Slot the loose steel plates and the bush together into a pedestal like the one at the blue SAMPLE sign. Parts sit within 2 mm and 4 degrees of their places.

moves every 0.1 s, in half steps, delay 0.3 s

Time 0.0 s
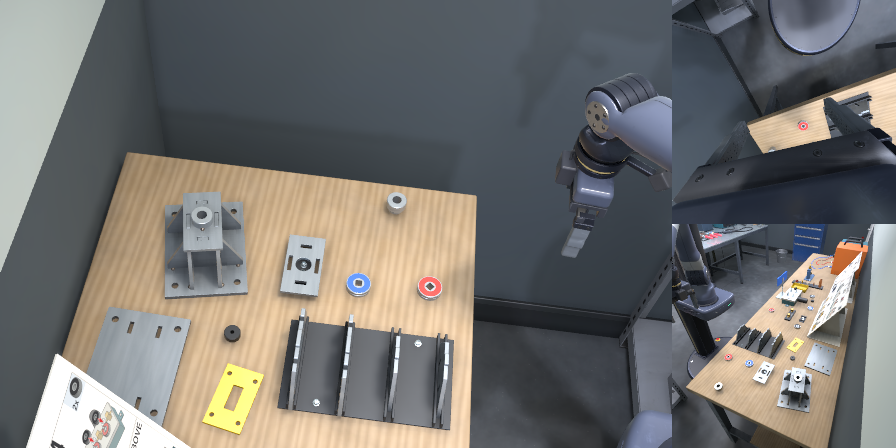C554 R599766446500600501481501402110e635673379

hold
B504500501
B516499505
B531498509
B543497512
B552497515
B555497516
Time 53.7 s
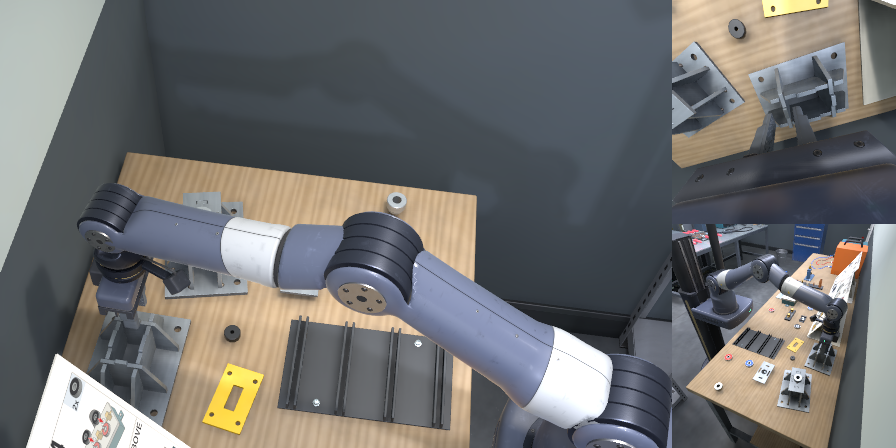C554 R445795422500600500484500401035e525720397

R549496529501538498500
R552496529500536500500
R552498529500536500500
R553498530500536500500
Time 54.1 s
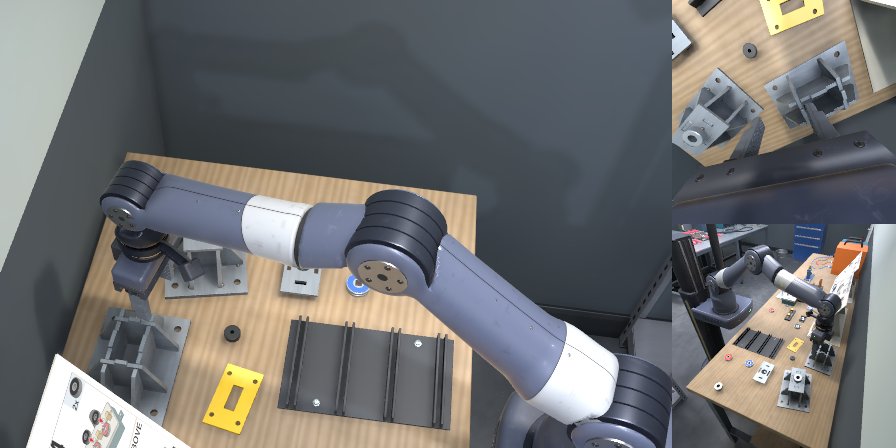C554 R454792427500600500460500408071e531711399

R553498530500536500500
R552498531500536500500
R551498530501536498500
R552498529501536498500
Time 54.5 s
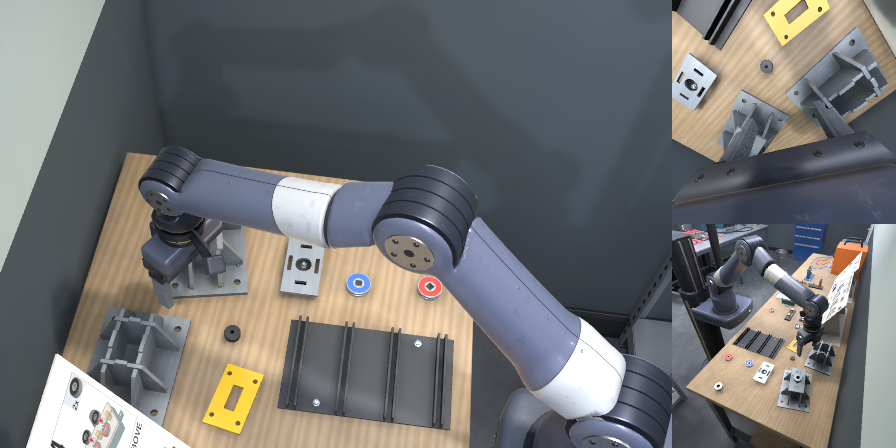C554 R465792434500600500436500423082e538704401

R552498529500536500500
R553498530500536500500
R552498529500536500500
R552498529500536500500
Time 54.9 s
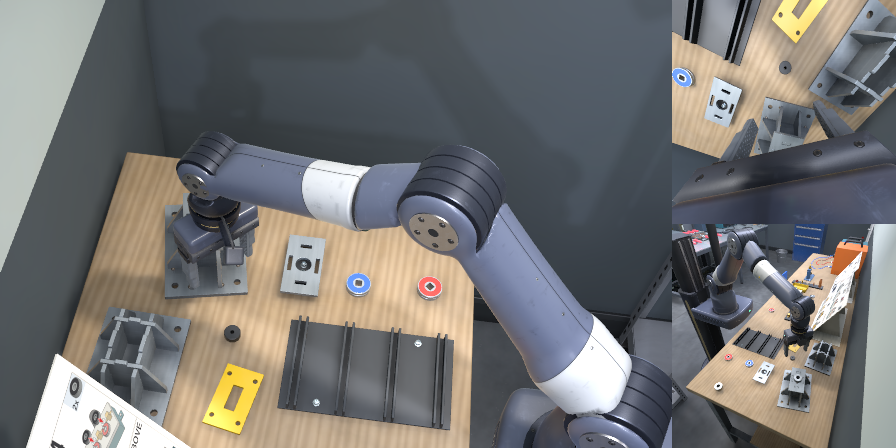C554 R476792440500600500417500444082e544699404

R552498531500536500500
R552498529498536499500
R552498529501536498500
R549500529501536498500
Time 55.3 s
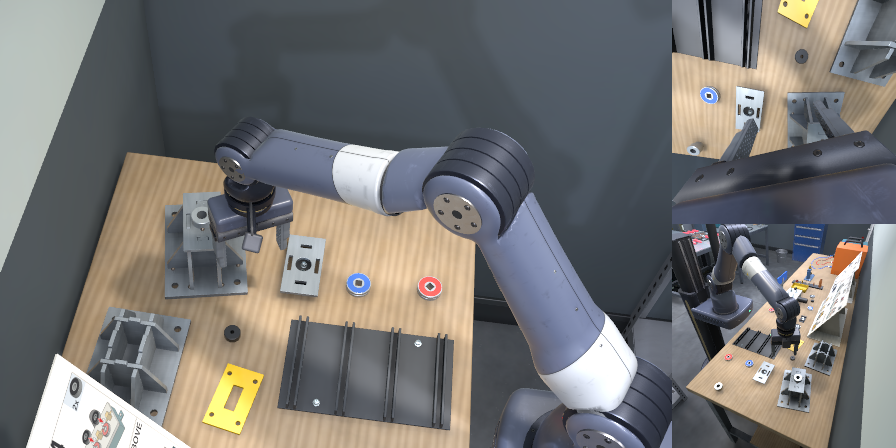C554 R487792447500600500405500469082e551695406

R546506526500536500500
R541514522500534500500
R533528517500524500500
R525540514500512500500
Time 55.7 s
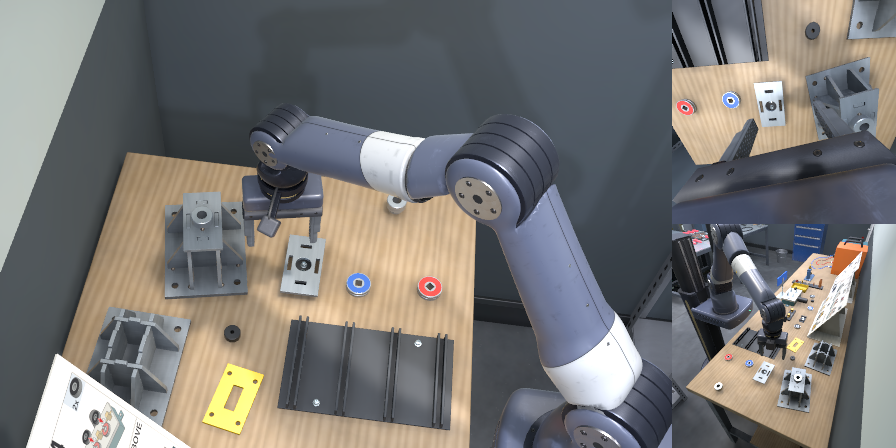C554 R498793453500600500400500496082e556692408

R516536509
R506524502
R503514500
R501506498
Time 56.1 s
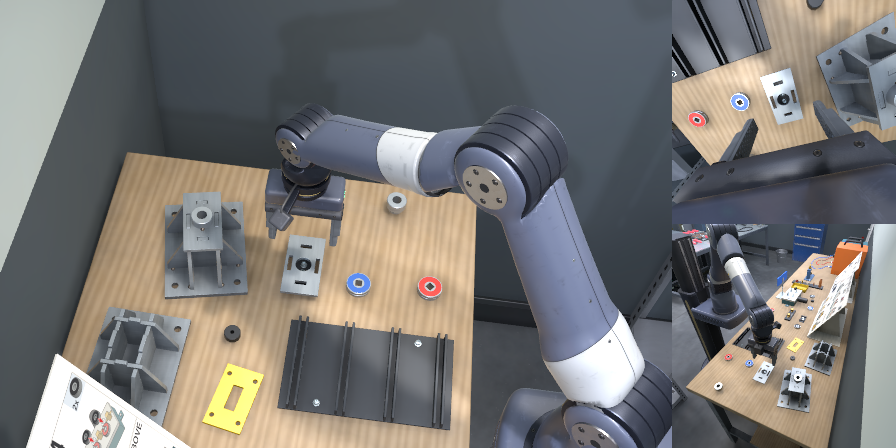C554 R505800457500600500401500511082e557694411

hold
hold
R502498501500502500500
hold
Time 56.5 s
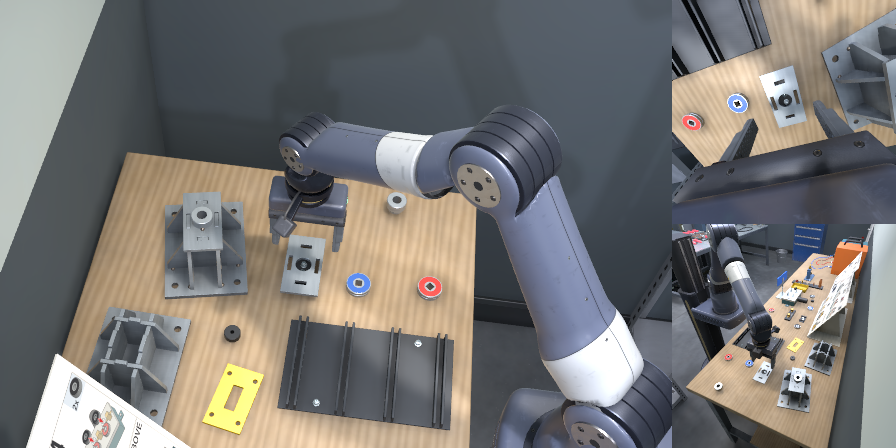C554 R505802457500600500401500511082e556695412

R501500498500500500500
R501504498
R500528500
R500554503
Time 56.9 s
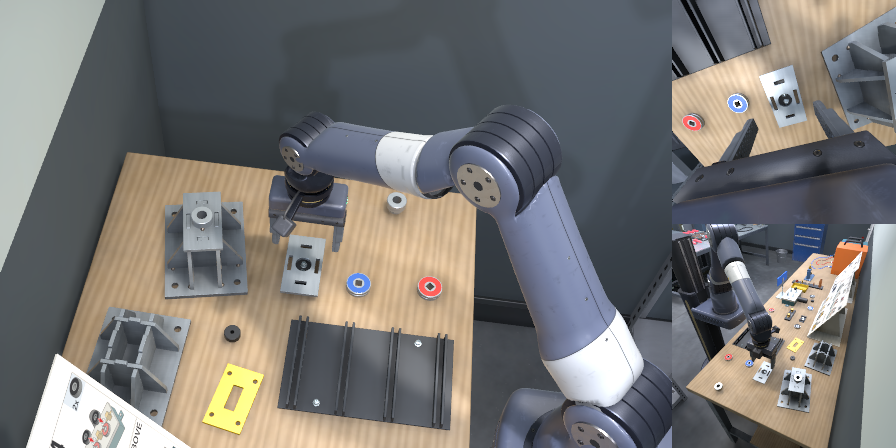C554 R505802458500600500401500512082e556695412

R502566501
R500564500
R501550498
R501530498
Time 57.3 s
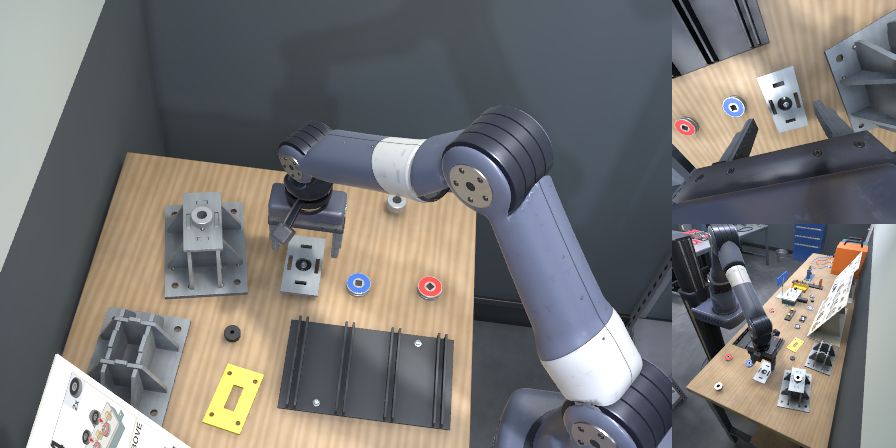C554 R505810458500600500401500512082e552699415

R503514500
hold
hold
R500498500500500500460
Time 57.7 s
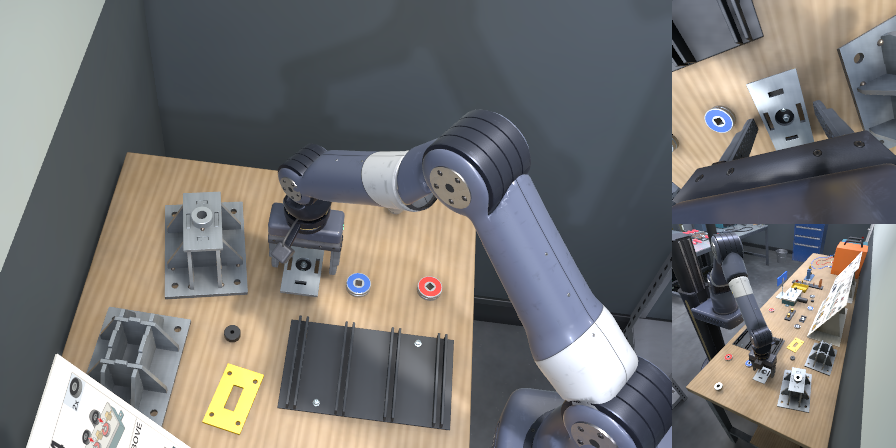C554 R505820458500600500401500512082e550703418

R500498500500500500460
R501498498500500500460
R501498498500500500460
R501498498500500500460
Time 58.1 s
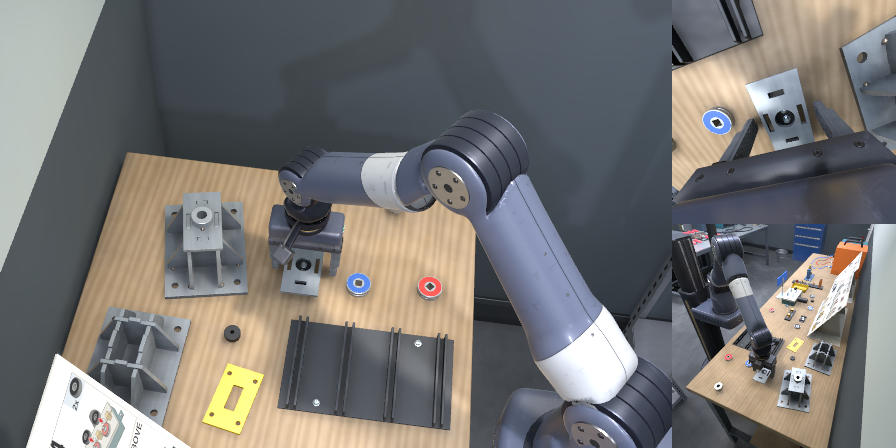C554 R505820458500600500401500512075e550703418

R501498498500500500490
R501498498500500500490
R501498498500500500490
hold
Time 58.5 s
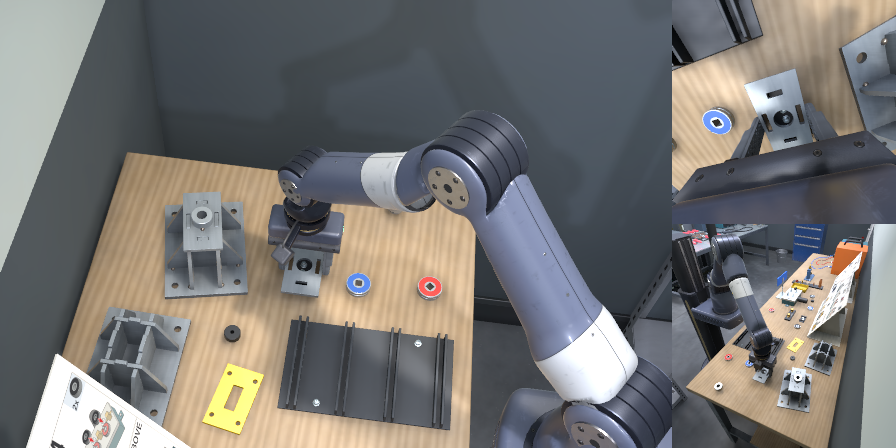C554 R505820458500600500401500512059e550703418

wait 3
R500480500
R500460500
R502446501
R503446500
R501458498
R501476498
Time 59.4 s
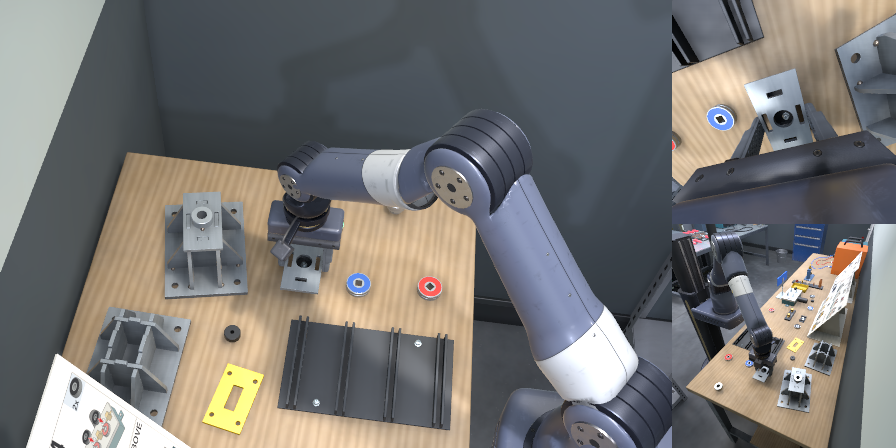C554 R505815458500600500401500512059e552700416

R500490500
hold
hold
hold
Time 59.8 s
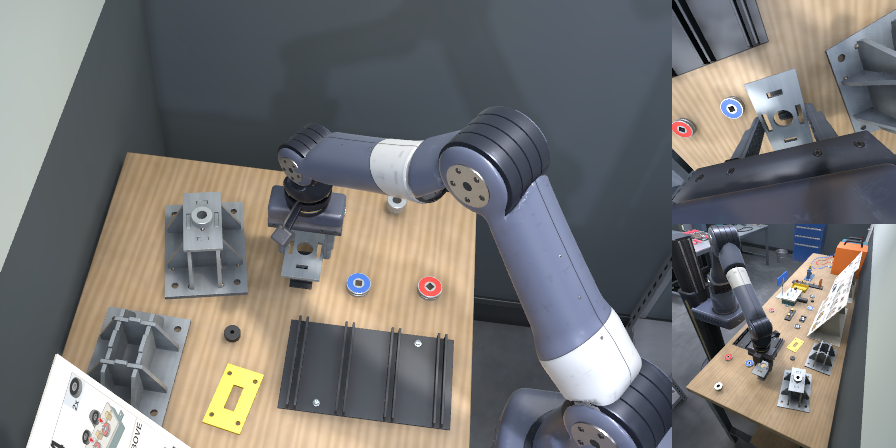C554 R505808458500600500401500512059e554697414

R500466497
R494434492
R471424478
R449434461
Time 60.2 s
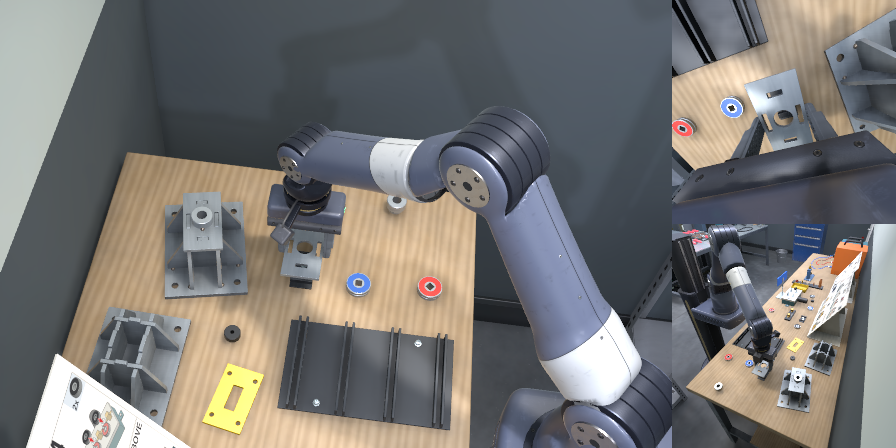C554 R504806458500600499401501512059e555696413

R429458447
R419484441500502500500
R414498437
R414500437
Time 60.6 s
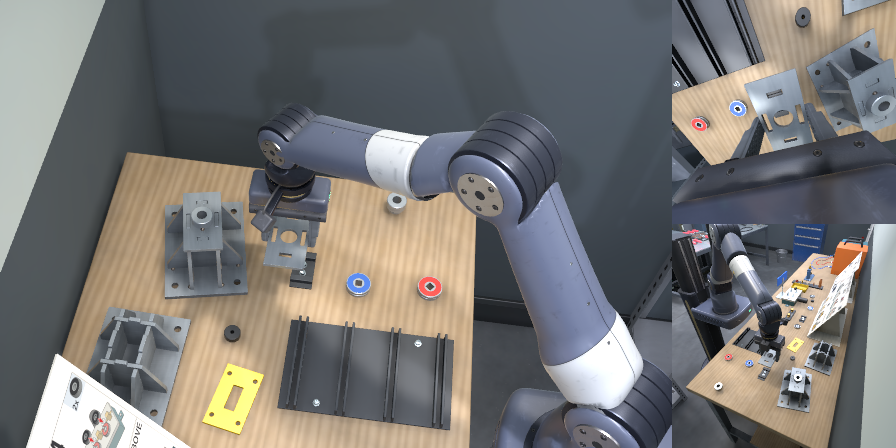C554 R494792450500600500401500512059e553693407

R414498437
R417498437
R416498436499502502500
R414498437
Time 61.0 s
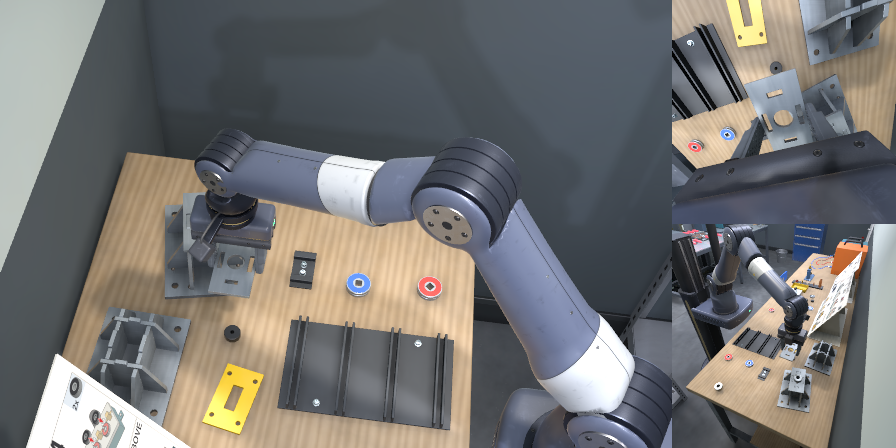C554 R475792437501600500401501513059e543699401

R416498438
R419500438499500502500
R428512446
R441526455499502502500
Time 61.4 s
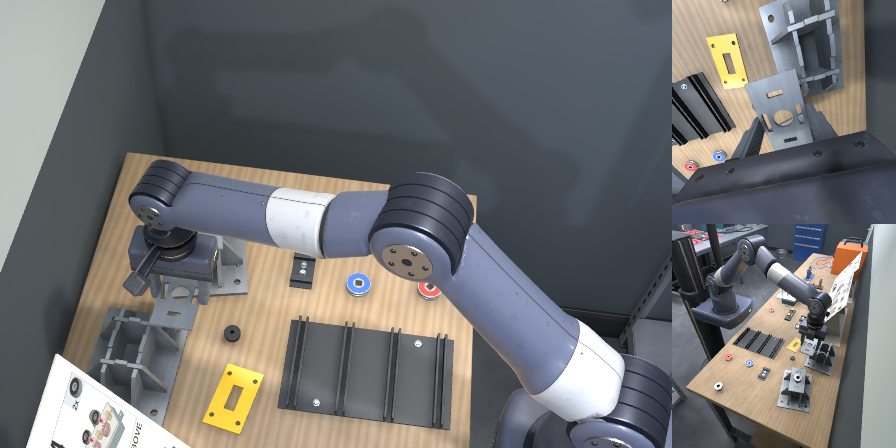C554 R455792423501600499401501514059e531710396

R467530474
R489524491
R500510500
hold
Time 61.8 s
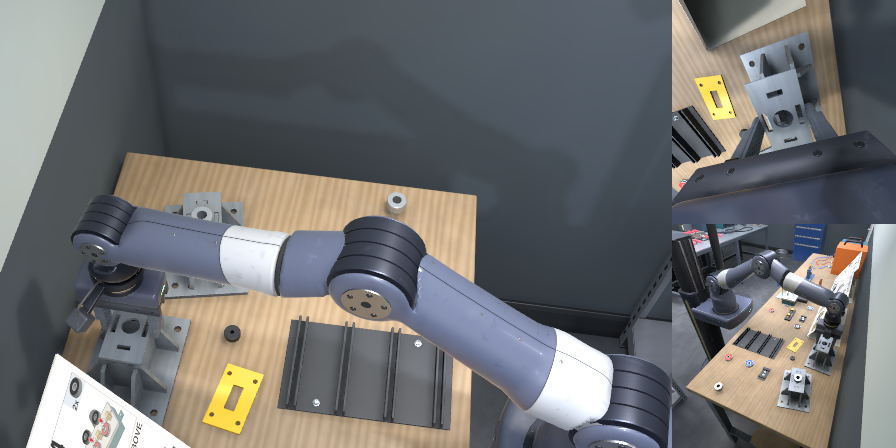C554 R442797413500600499401501515059e522722392

R502498501
hold
hold
hold
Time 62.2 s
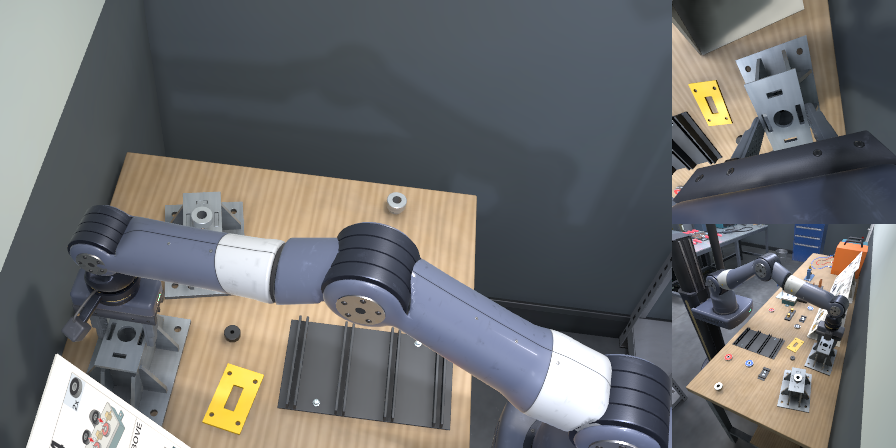C554 R442799413500600498401500515059e522723392

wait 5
R501500498
R501504498
R503508500
R503508500
R503510500
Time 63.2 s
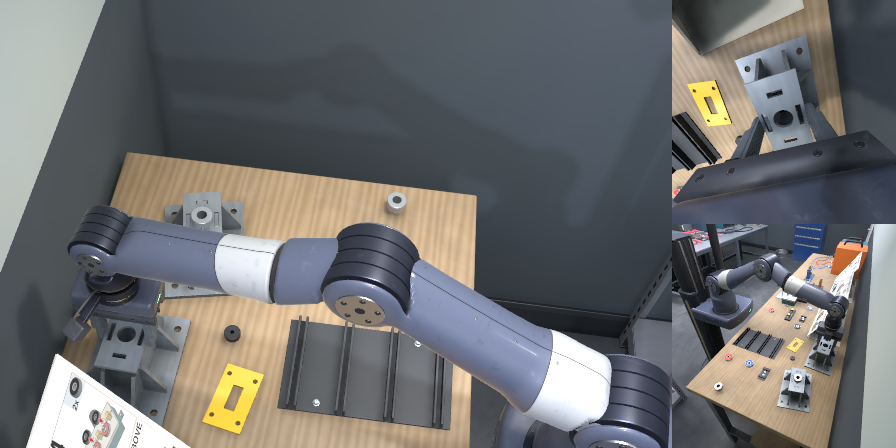C554 R442800413500600499401500515059e522723392

R503510500
R503510500
R503508500
R502504501
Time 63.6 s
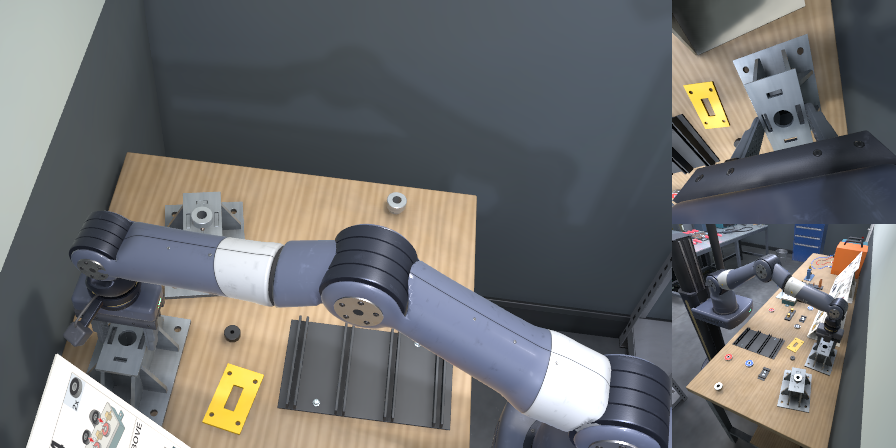C554 R442803413500600499401500515059e521724393

hold
hold
R503502500500500500517
R503498500
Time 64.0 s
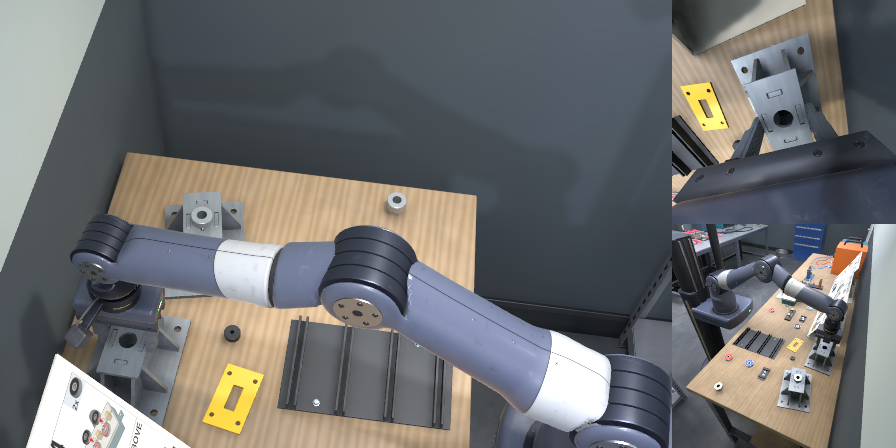C554 R442804413500600499401500515059e521725393

hold
hold
hold
hold
hold
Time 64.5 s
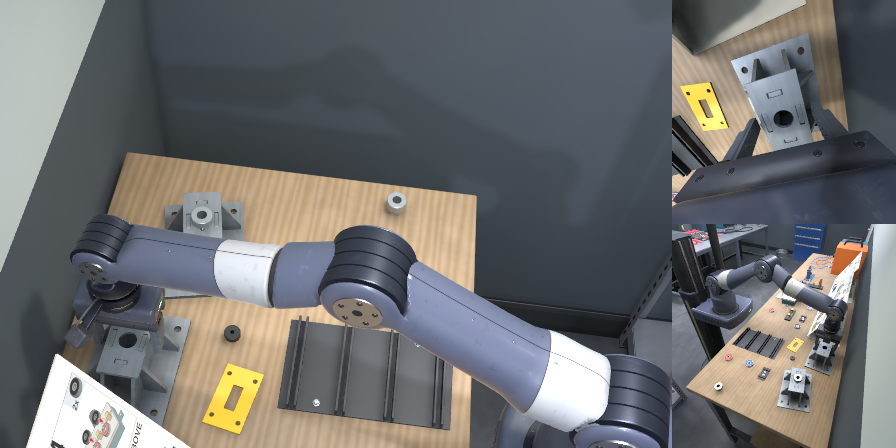C554 R442804413500600499401500515076e521724393

R509470505
R522442514499500502480
R547440535
R569460551500500500500
R581478562501500498500
R584492564
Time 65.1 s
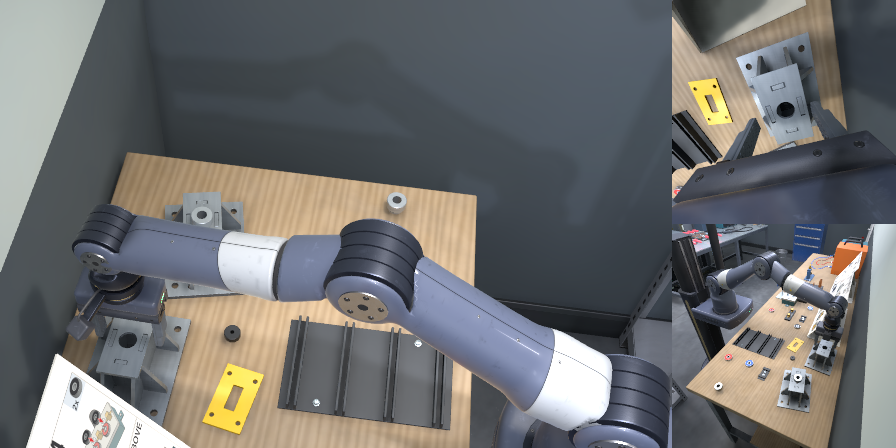C554 R445796415499600498401499515066e526716394

R586498566
R586498566
R586496563501500498500
R587498564
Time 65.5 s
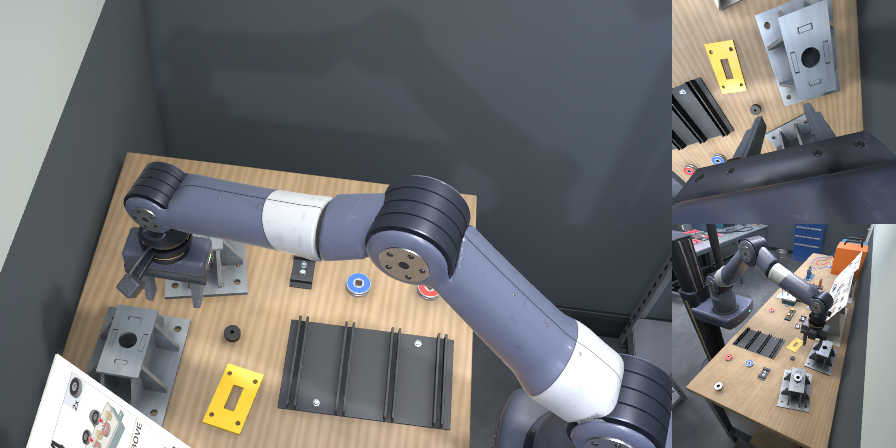C554 R463792429499600499401500515056e538704399

R587498564
R586498566
R584498564503500500500
R584498564
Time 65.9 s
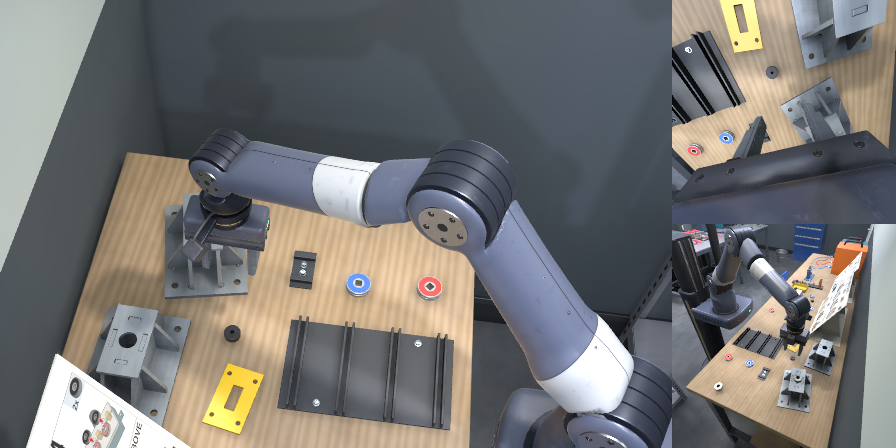C554 R482792443500600499401500514056e548696405

R587498564
R587498564
R584498564
R584500564
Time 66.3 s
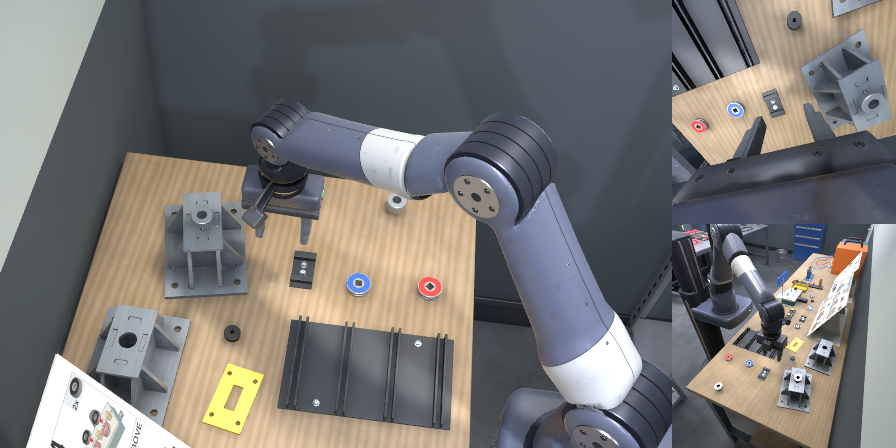C554 R500792457500600500401500514056e558692410

R587498564500500500500
R586498563
R586500563
R581506562
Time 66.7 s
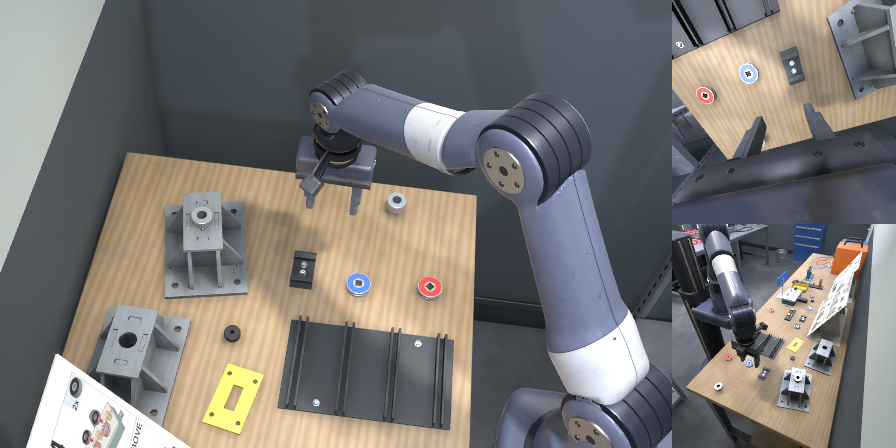C554 R519792471500600500401500514056e566691416

R572520554
R557532544
R535532524
R513524509
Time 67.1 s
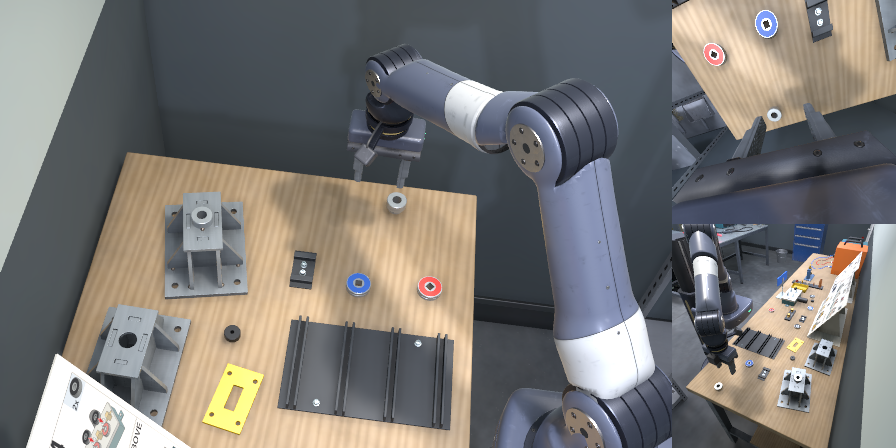C554 R538793485500600500401500514056e574693423

R504514501
R501506498
hold
hold
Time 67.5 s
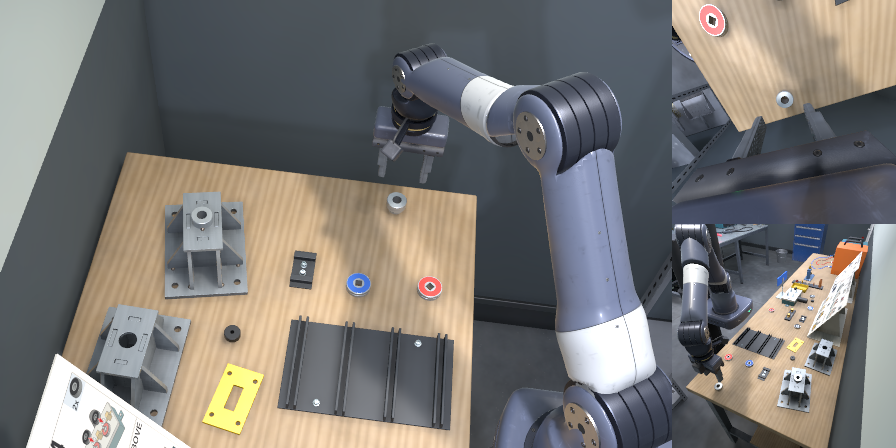C554 R544800490500600500401500514056e575695427

hold
hold
hold
R498500499
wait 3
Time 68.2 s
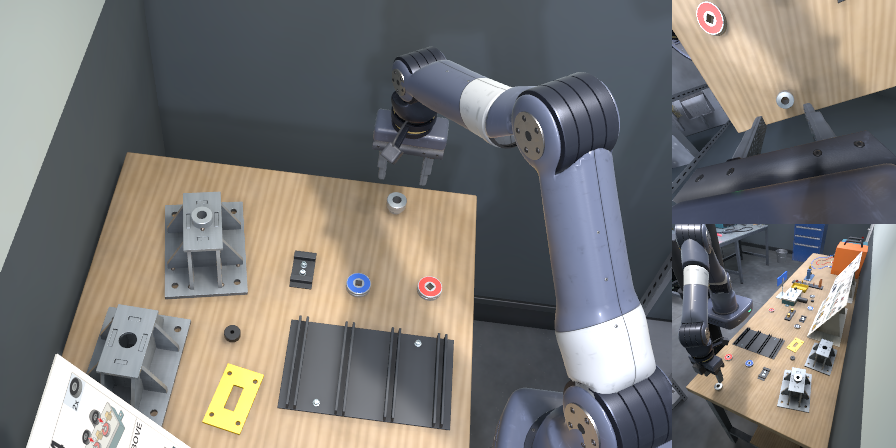C554 R544800490500600500401500514056e574695427

R500528500
R497558500
R498570499
R501562498
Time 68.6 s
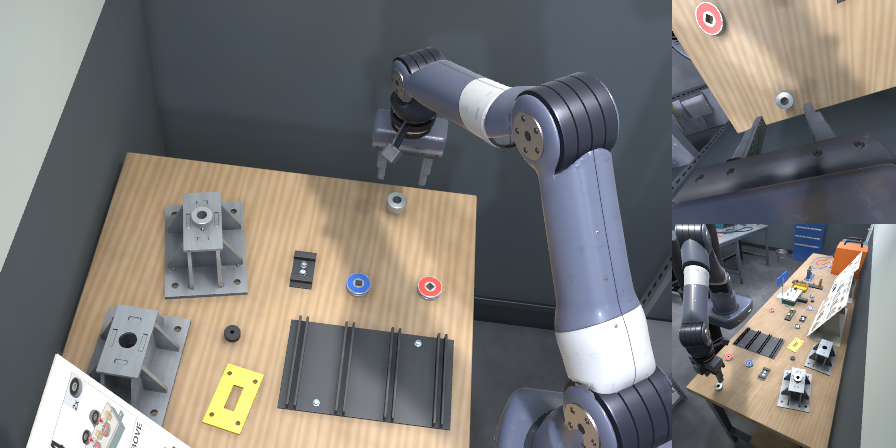C554 R544802490500600500401500514056e574696428

R501550498
R501530498
R501514498
hold
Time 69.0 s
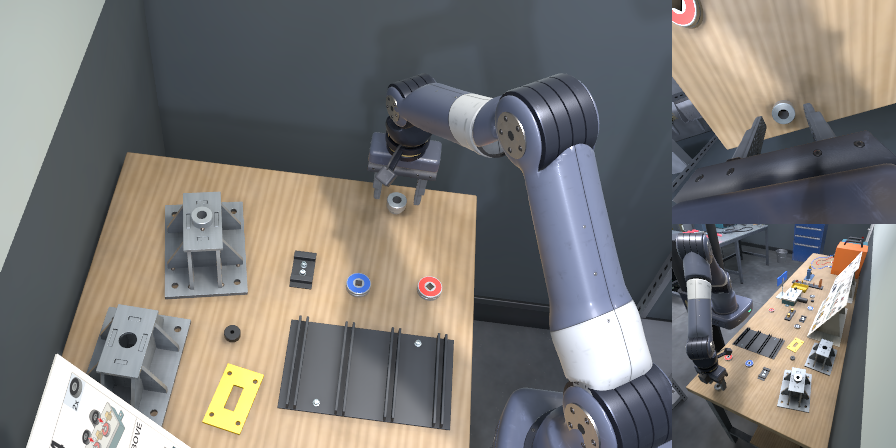C554 R543816490500600500401500514056e571703433

hold
R500498497500500500460
R500498497500500500460
R501498498500500500460
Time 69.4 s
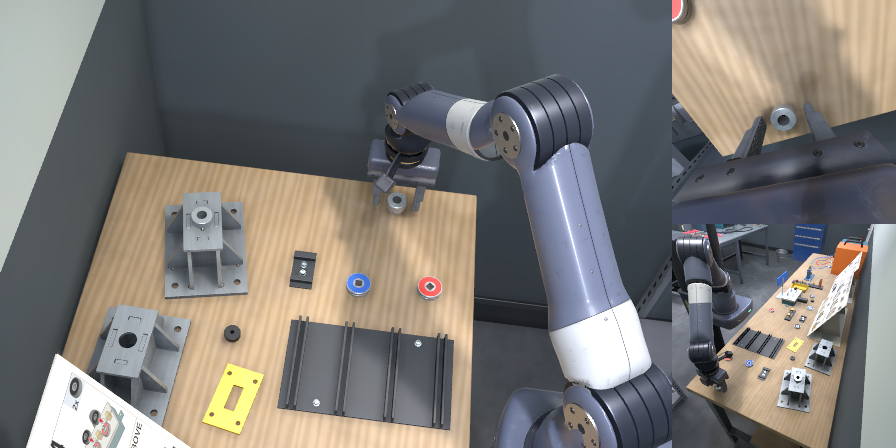C554 R543818490500600500401500514056e571704434

R500498500500500500460
R500500500500500500467
hold
hold
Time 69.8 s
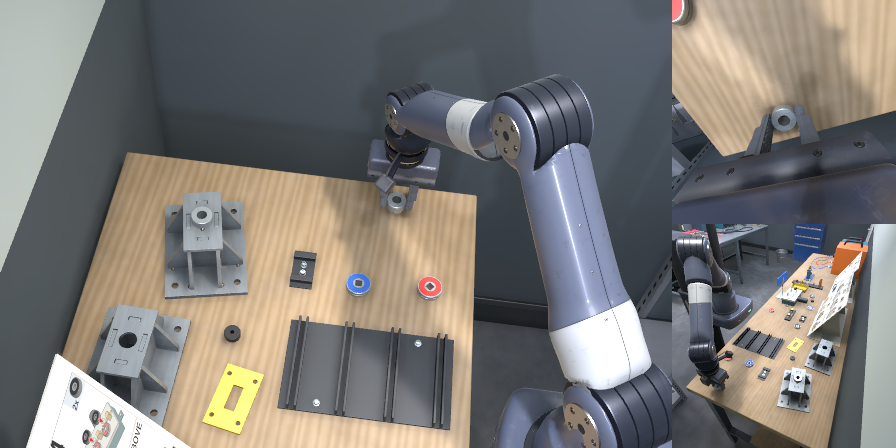C554 R543818490500600500401500514033e571704434

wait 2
R501480498
R501460498
R500448500
R500448500
R500460500
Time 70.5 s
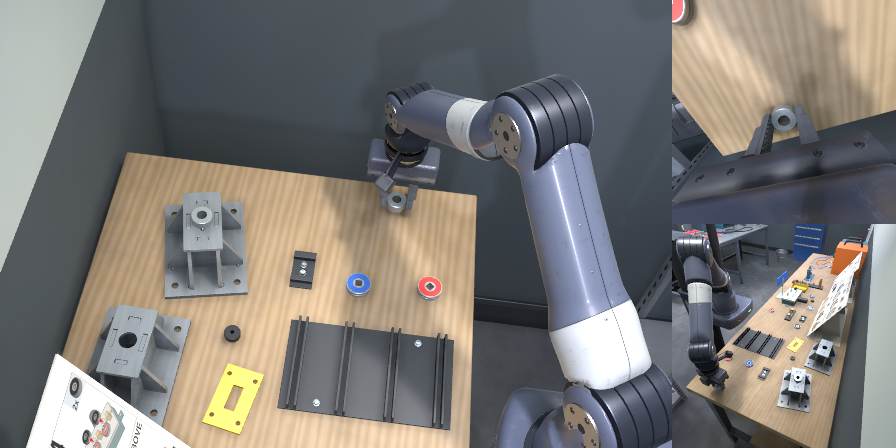C554 R543816490500600500401500514033e571702432

R501476498
hold
R501496498
hold
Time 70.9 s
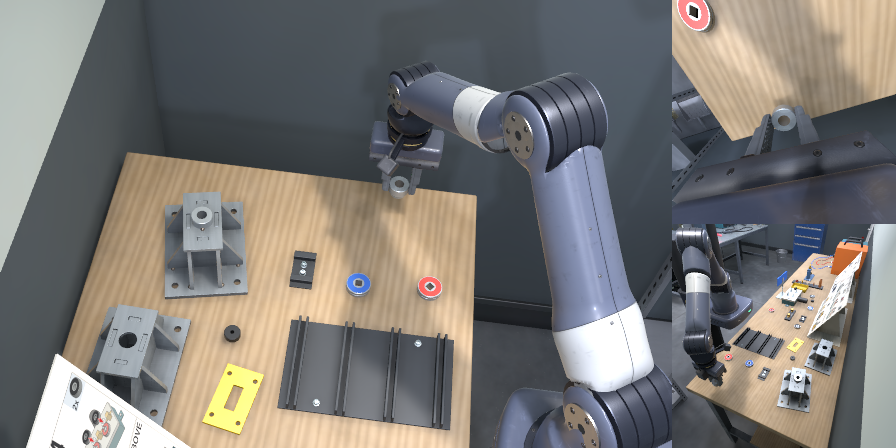C554 R543806490500600500401500514033e573698429

hold
R497466497
R491434492
R473420477
R452428461
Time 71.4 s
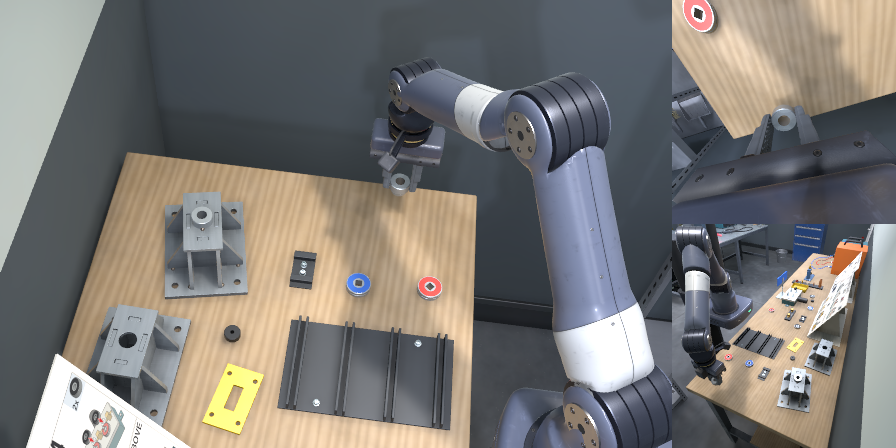C554 R543805490500600499401501514033e573697428

R432452447
R420478437
R414494431
R412498430
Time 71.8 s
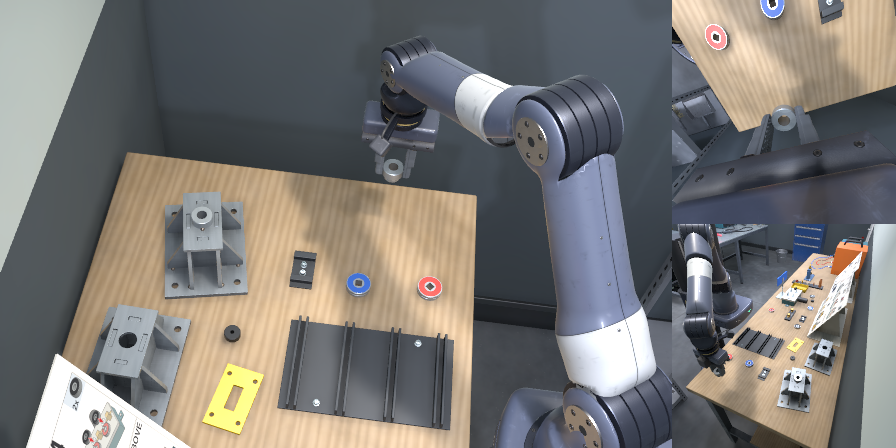C554 R535789484500600500401500514033e572691419

R415500433
R418500433
R415498430
R412498430
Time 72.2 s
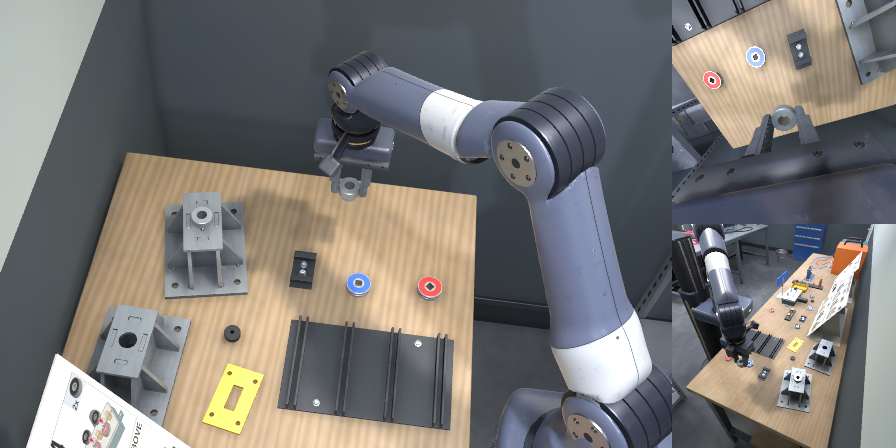C554 R516788470501600500401501514033e564690413

R414498434
R414498431
R415498433
R415498433
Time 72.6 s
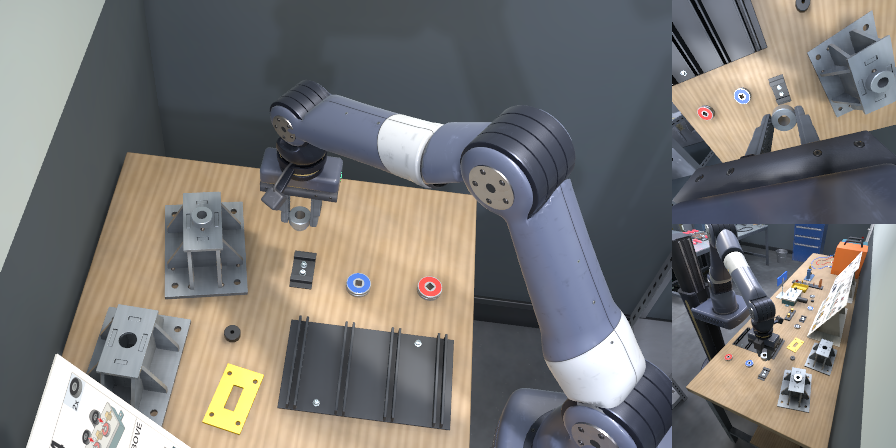C554 R497788455500600500401500514033e555693407

R415498433
R417500434
R415500433
R414498431
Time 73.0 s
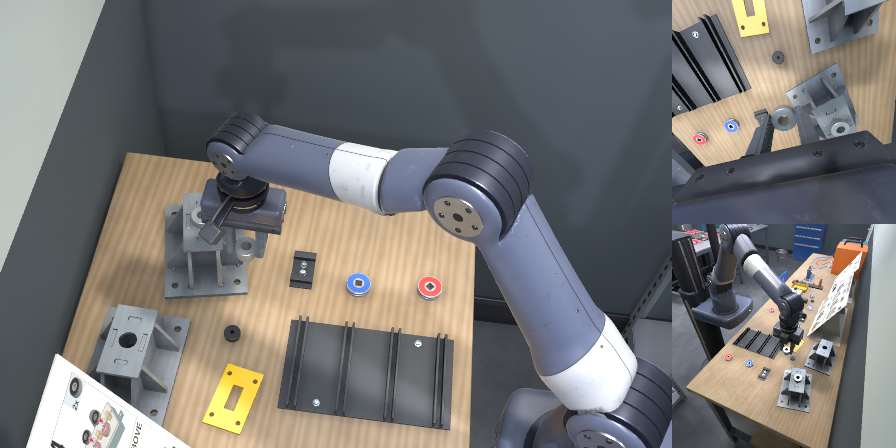C554 R478788440500600500401500514033e544698402

R417498434
R418502435
R426510439
R438518449
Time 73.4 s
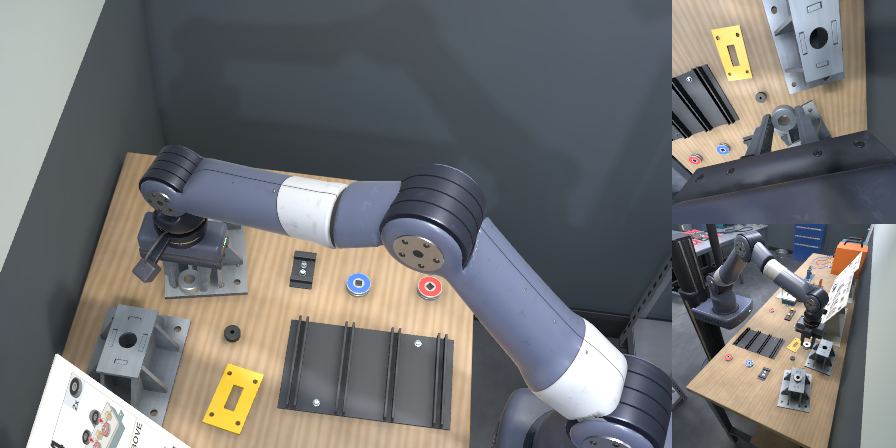C554 R459788425500600500401500515033e533708396

R461524469
R483524486
R495512496
hold
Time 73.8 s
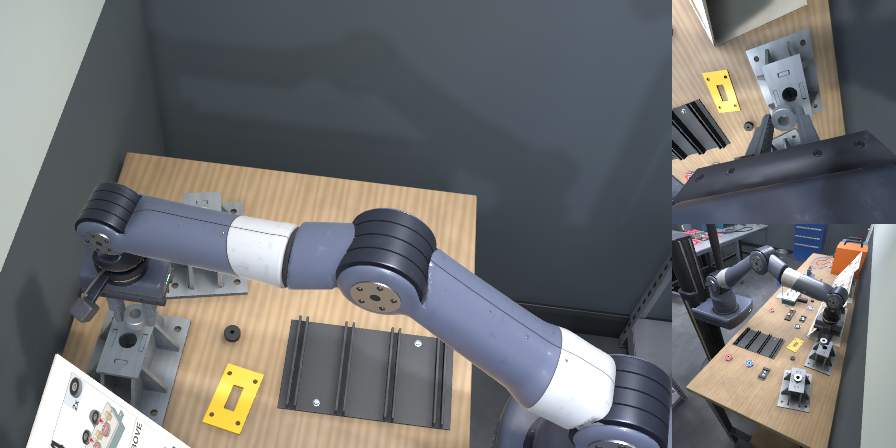C554 R443791413500600500401500514033e523720392

hold
hold
hold
hold
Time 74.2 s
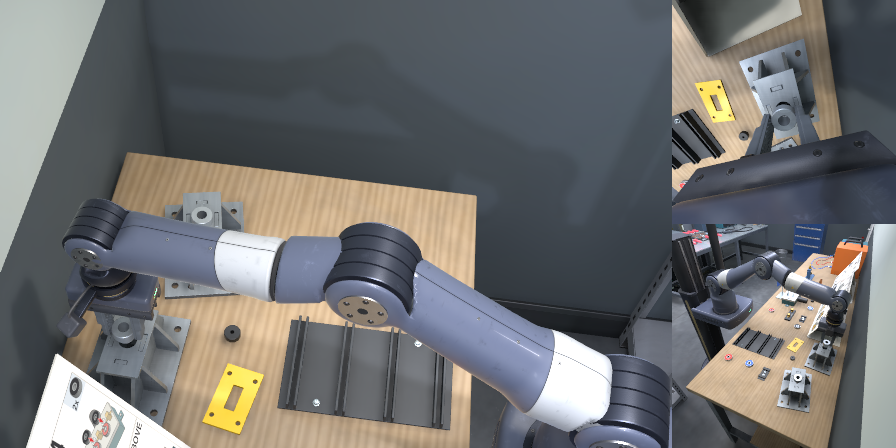C554 R442794412500600500401500515033e522722392

R504498501
hold
R503498503
hold
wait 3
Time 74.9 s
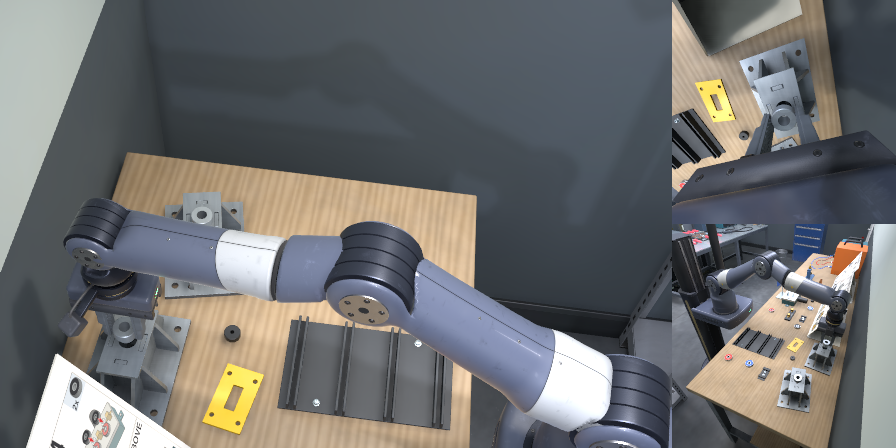C554 R442794413500600500401500515033e523721392

hold
R503502500
R503506500
R503508500
R503510500
R503512500
R501516498
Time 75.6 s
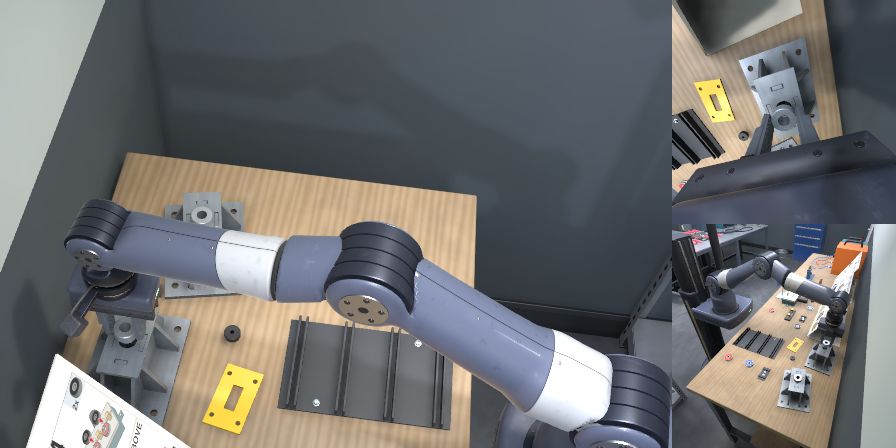C554 R442795412500600500401500515033e522722392

R501516498
R502516501
R502508501
hold
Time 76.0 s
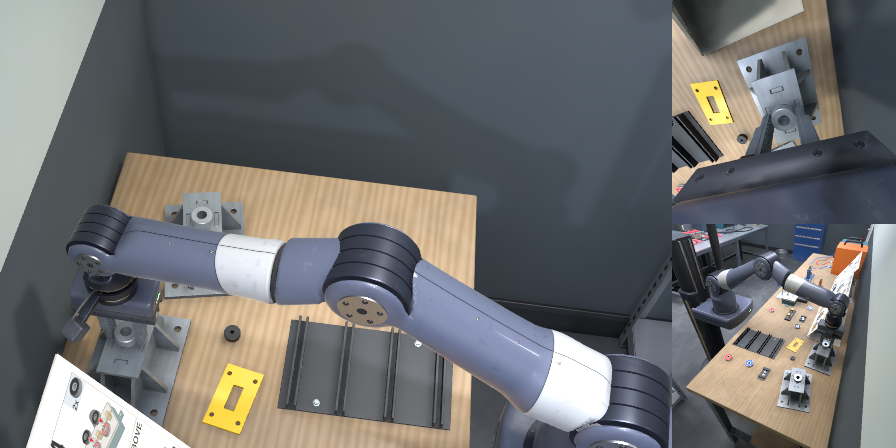C554 R442799412500600500401500515033e522723392

hold
R502498501
hold
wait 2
R503498500500500500519
